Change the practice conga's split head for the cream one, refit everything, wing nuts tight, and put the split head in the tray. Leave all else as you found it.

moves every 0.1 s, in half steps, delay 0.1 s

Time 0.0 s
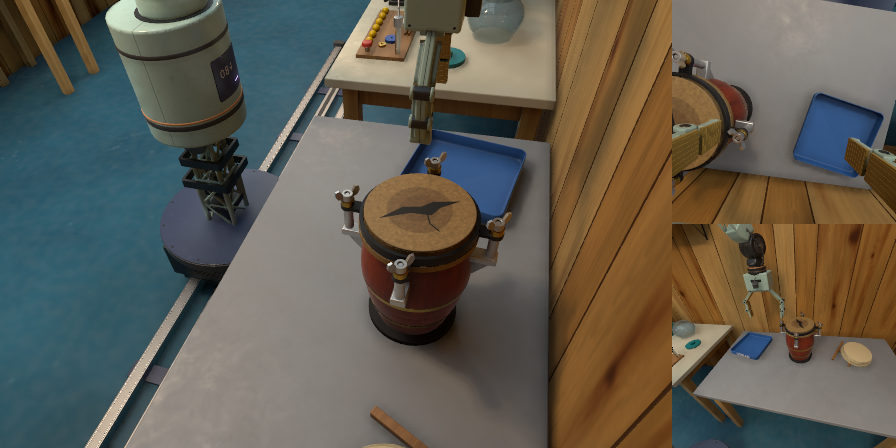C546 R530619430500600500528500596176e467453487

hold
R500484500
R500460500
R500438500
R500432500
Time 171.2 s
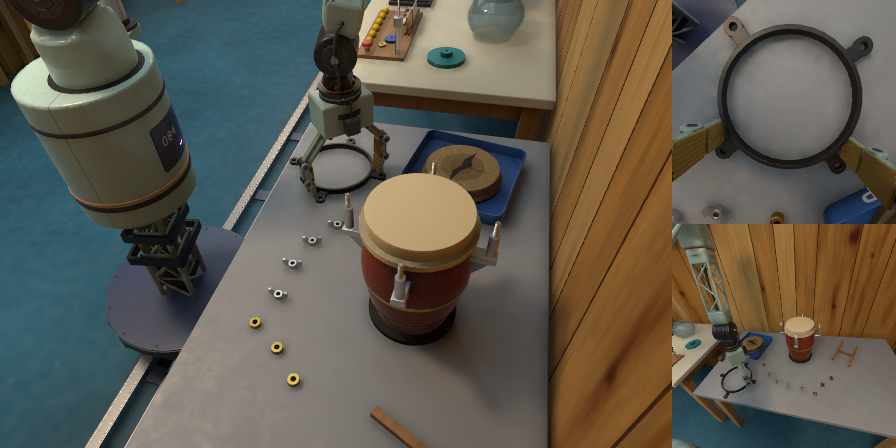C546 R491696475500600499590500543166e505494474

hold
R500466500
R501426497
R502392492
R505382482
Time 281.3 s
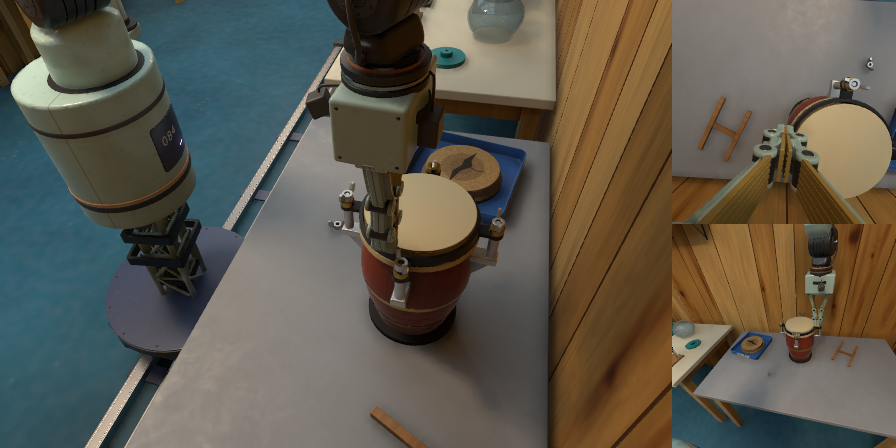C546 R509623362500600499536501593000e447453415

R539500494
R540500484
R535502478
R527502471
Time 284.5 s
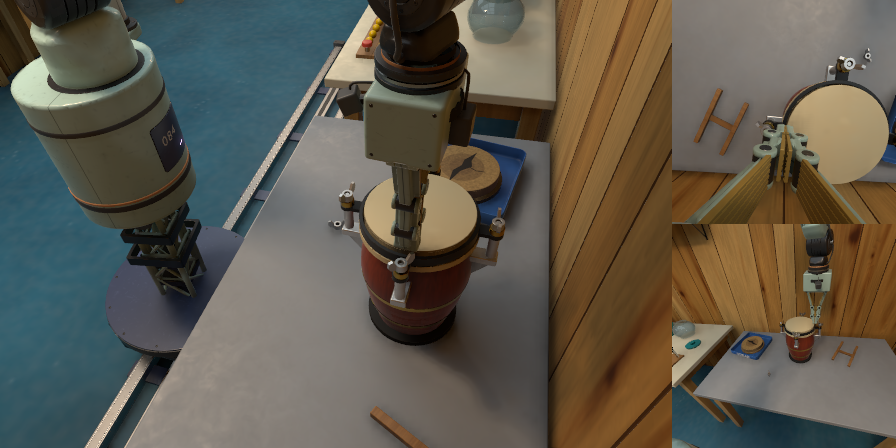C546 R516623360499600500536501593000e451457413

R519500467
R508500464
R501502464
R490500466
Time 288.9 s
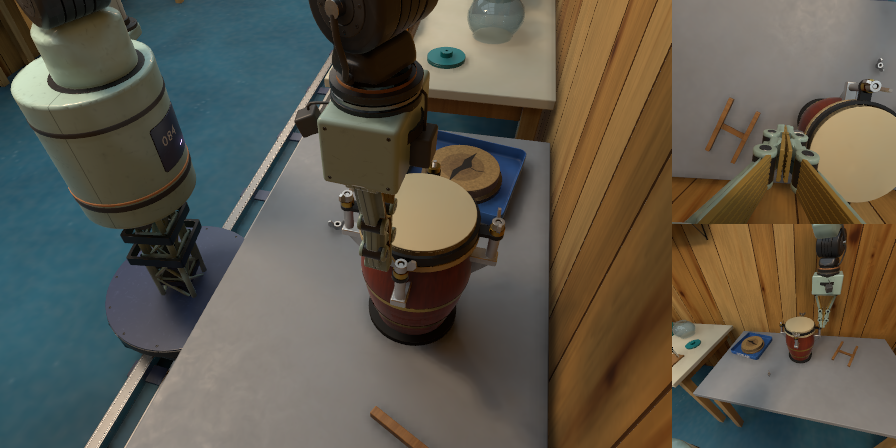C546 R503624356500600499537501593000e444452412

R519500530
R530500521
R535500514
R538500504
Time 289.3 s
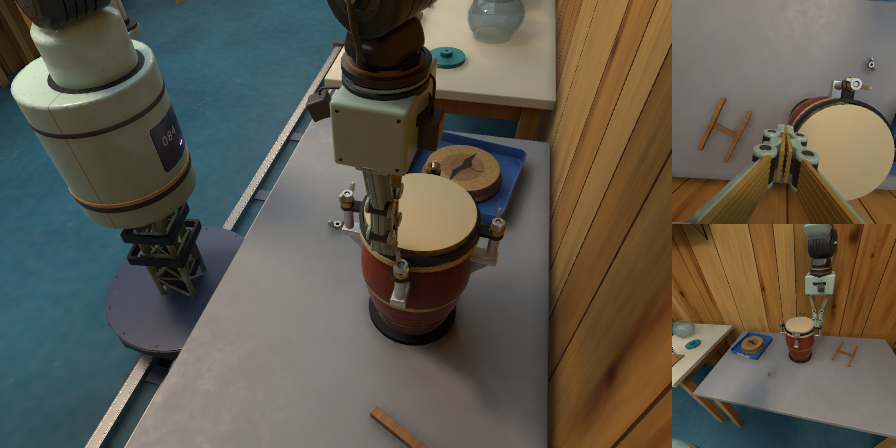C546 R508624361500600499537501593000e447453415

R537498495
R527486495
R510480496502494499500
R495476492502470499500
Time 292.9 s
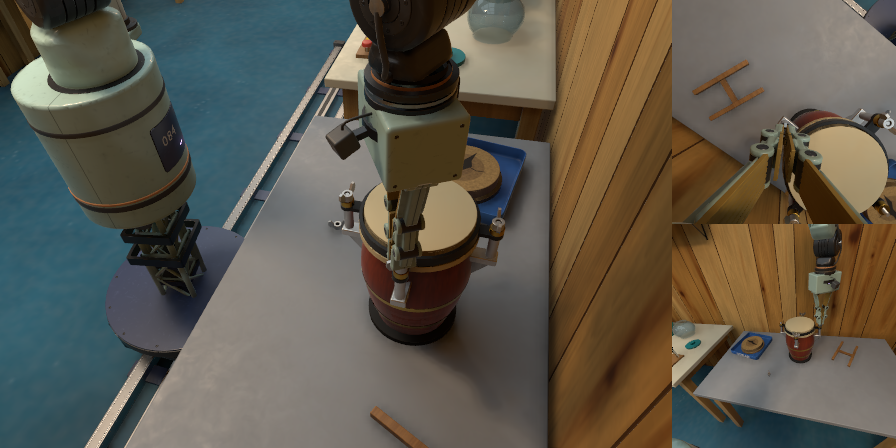C546 R511624355500600499494501600003e448456410

R498500501500586500500
R498500501500586500500
R498500501500586500500
R498500501500586500500
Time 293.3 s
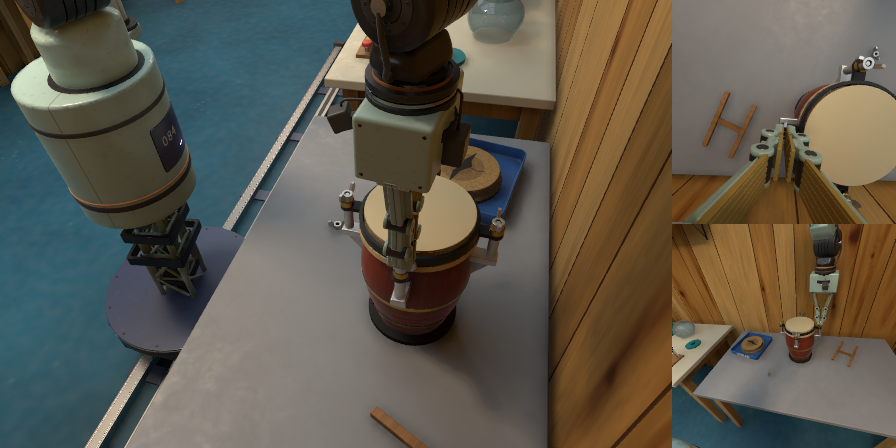C546 R511624355499600500553501585003e449456410

R498500501500586500500
R499500503500588500500
R499500503500588500500
R499500503500586500500
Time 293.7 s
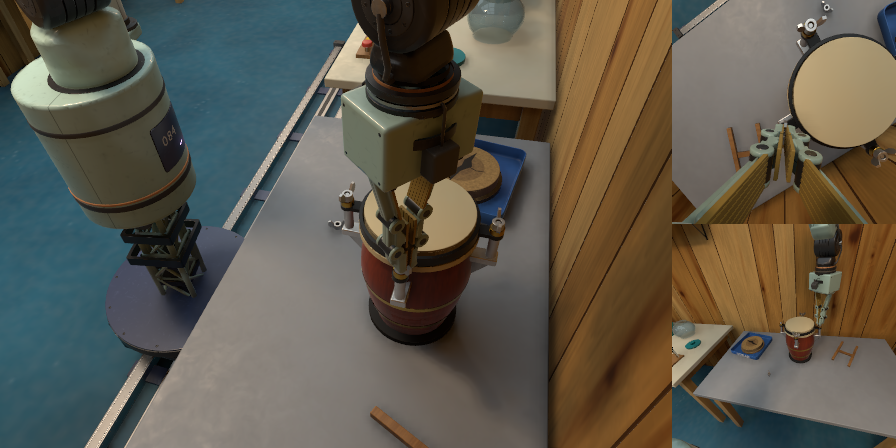C546 R511624354499600500593501537003e449457410

R498500501500586500500
R498500501500588500500
R499500503500586500500
R499500503500562500500
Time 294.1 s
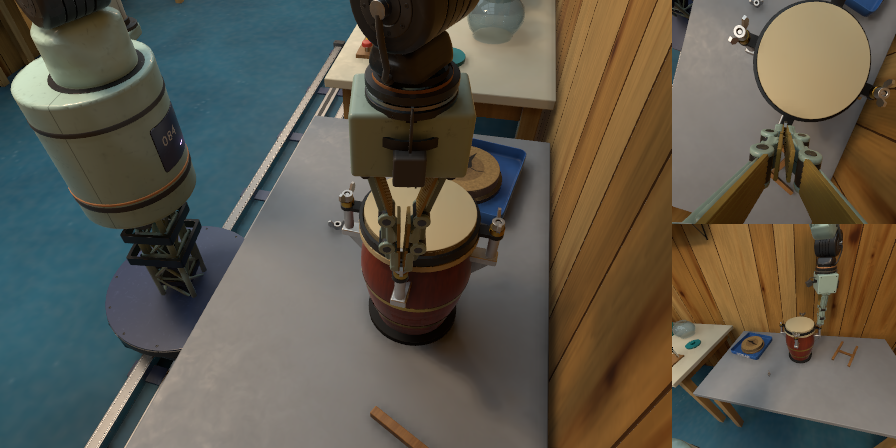C546 R511624354500600501597501476003e448457410

R499500503500530500500
hold
hold
R501500502500536500500
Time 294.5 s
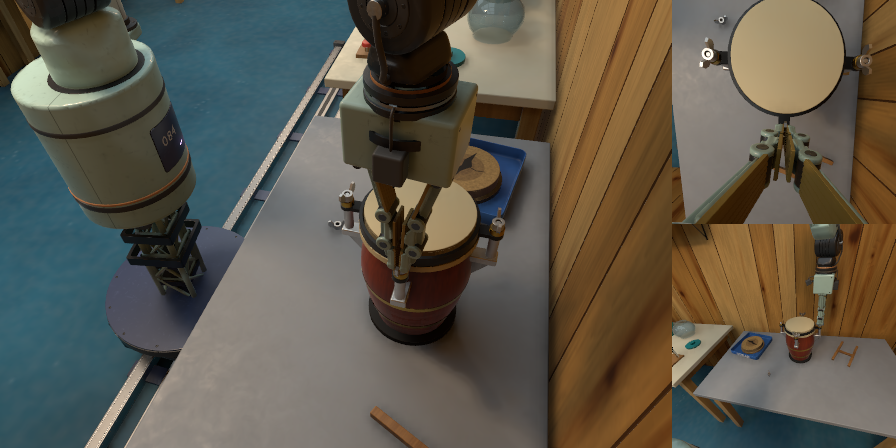C546 R511624354500600501591500458003e448457410

R499500503500570500500
R499500503500570500500
R501500502500538500500
hold
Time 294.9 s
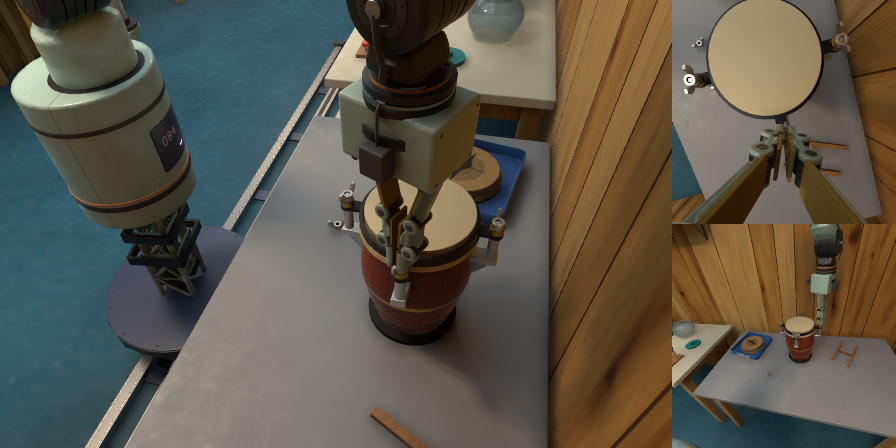C546 R511624355500600500570500429005e448456410

hold
R501500502500506500518
hold
hold
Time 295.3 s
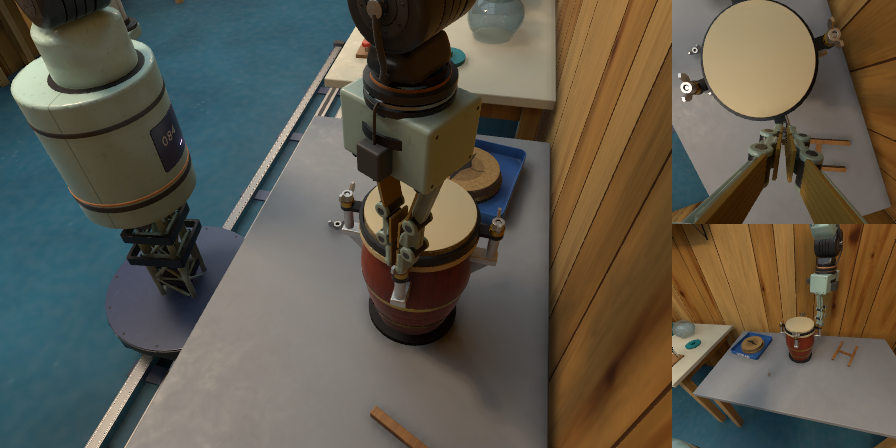C546 R511624355500600500569500428007e448456410

R500500500
hold
hold
R499464503500492500500
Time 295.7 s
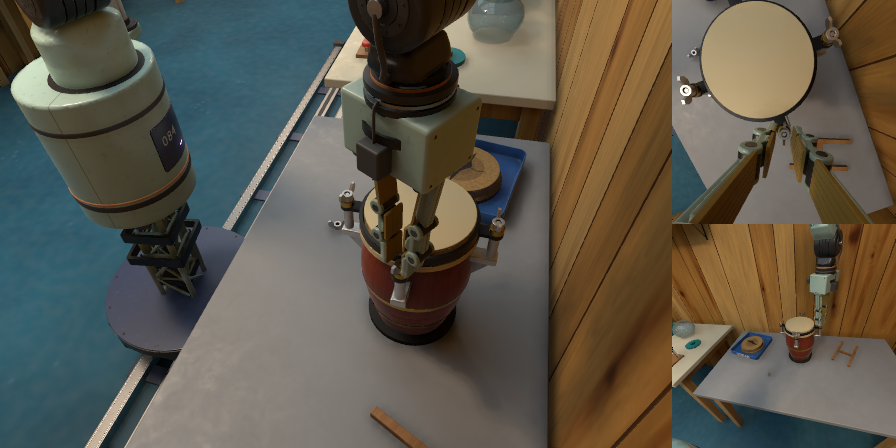C546 R511624355500600500568500426024e448456410

R495434515500480500512
R482432554500458500500
R472462594500438500500
R464486622501428502500
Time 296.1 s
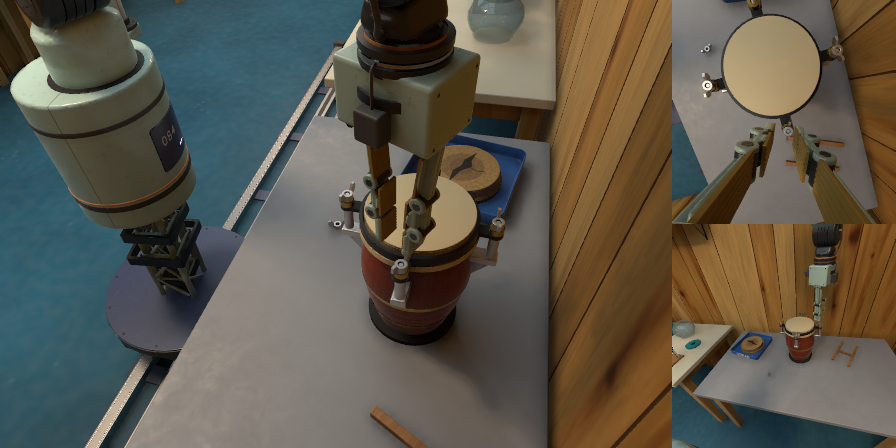C546 R508613364501600500585499447036e442447419

R459492630501428502500
R460500632502428503500
R459500633504426502500
R459500633504426502500
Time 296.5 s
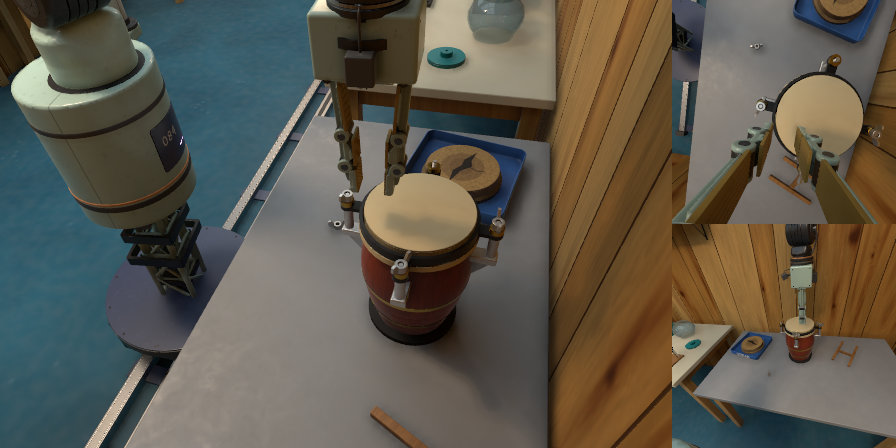C546 R501612388501600498600499490036e436437435

R459500630505426504500
R460502632505426504500
R463510628505428504500
R462538616504428502500
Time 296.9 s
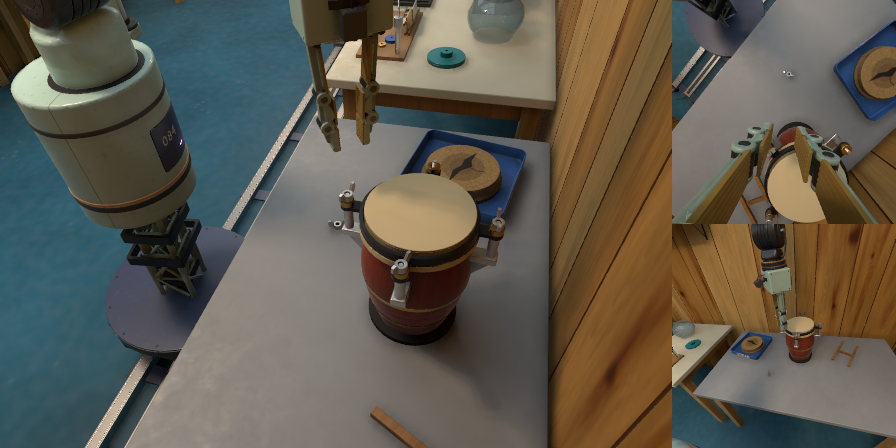C546 R492613418500600498588501548036e432430450

R468572599505426504500
R479606568505426504500
R489624538506428501500
R493632519506430501500
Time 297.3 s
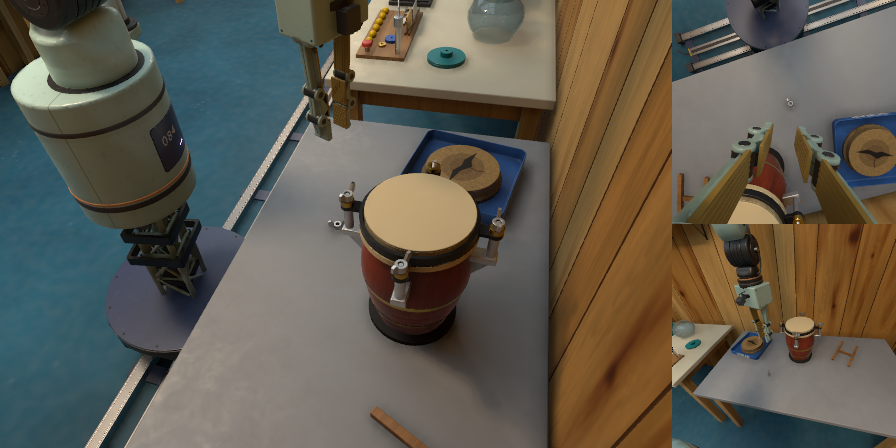C546 R487628433500600498557502582036e446438451

R494628513503432501500
R496610512502444499500
R496590512502458499500
R496578509502466499500
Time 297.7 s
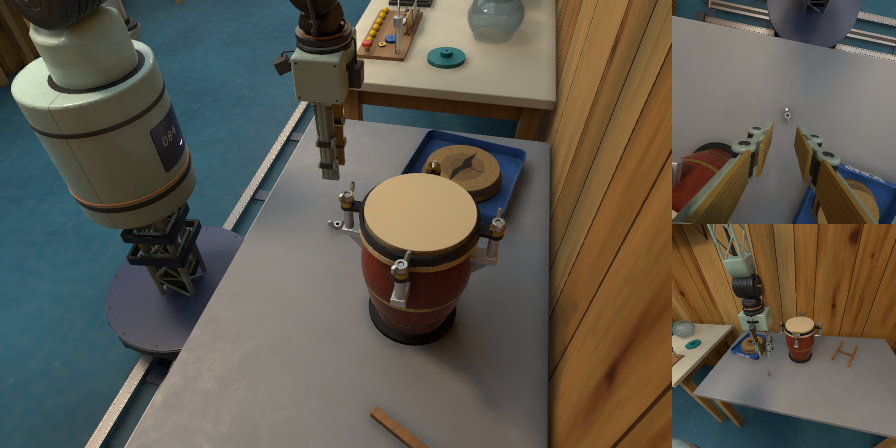C546 R486653435499600500516501599036e466454444

R500564507499474498500
R499542503
R499522503499496498500
R499518503500500500500
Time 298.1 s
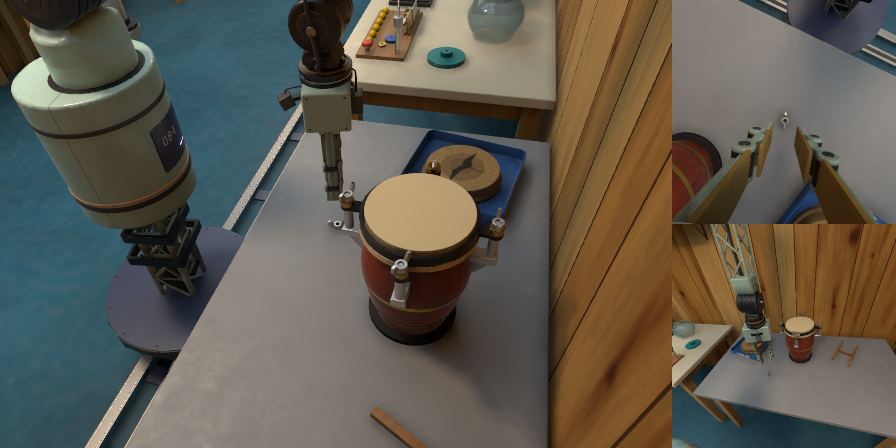C546 R486664436500600500501500600036e475463441

R501520502
R498520501500500500500
R498522501
R498522501
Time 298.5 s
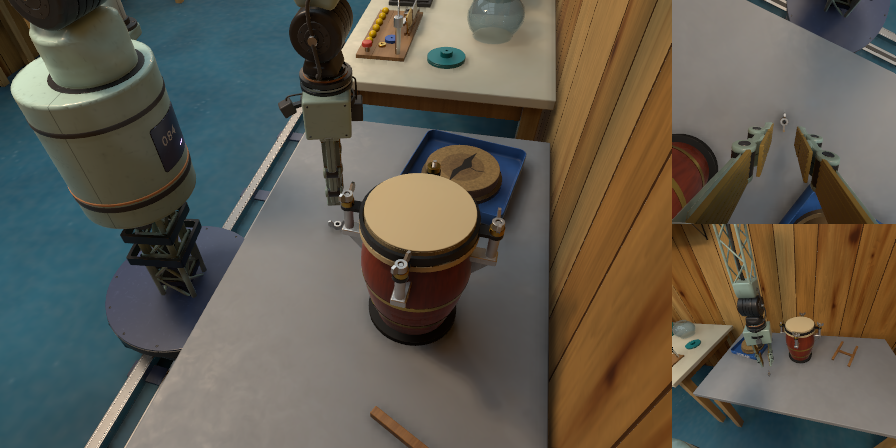C546 R486669437499600500501500600036e478467440

R500520500499498498500
R500526500497494499500
R498540501498488501500
R501540502498488501500
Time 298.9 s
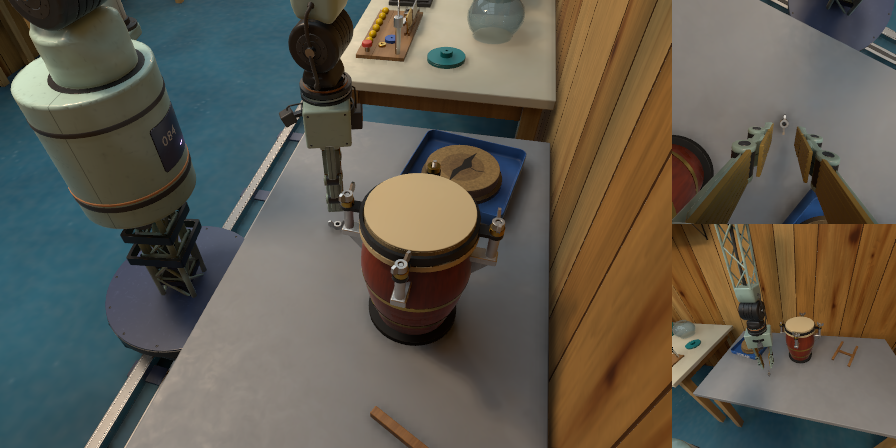C546 R485674437500600500498500600036e483473438

R500522500
hold
hold
hold
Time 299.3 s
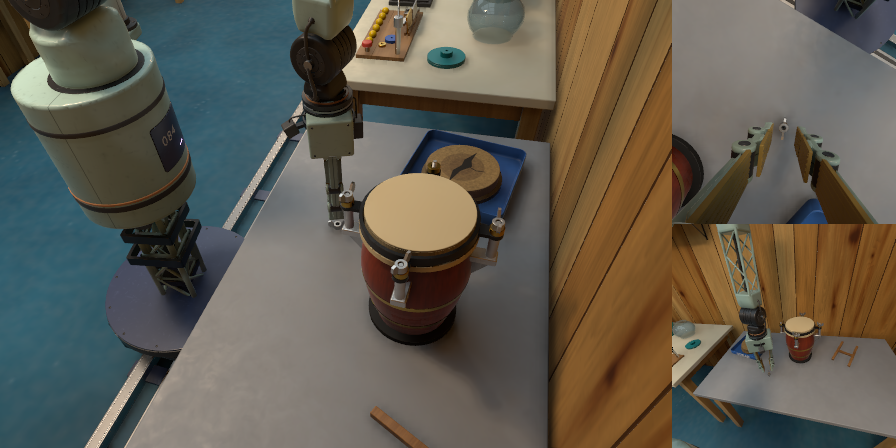C546 R485678437499600499493501600036e485475438

hold
R502526499
R500550500
R500554500502502499500
